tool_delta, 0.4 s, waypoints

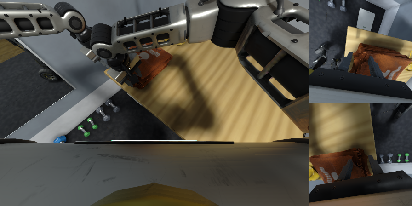R -85 378 297, 18 96 21, -64 28 -72, 48. L -207 378 405, 19 96 21, 64 -28 72, 48. Base. Head 0 64. Camera 1322, 0 90 44, 100 0 0

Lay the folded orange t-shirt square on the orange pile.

R500505496494500500500 L500496496506500500500 B500500500
